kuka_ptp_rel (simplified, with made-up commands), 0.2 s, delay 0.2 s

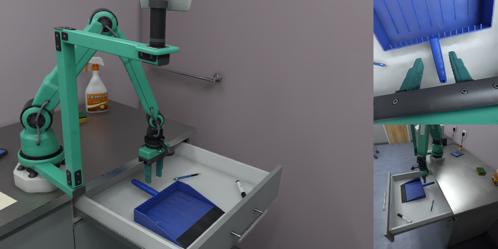R joints 34 32 126 22 51, 298 -198 111, 0 0 -100, -100 -10 0, 48. Camera -476 -976 758, 71 59 -38, 65 -76 5

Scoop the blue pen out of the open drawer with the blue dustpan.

; hold
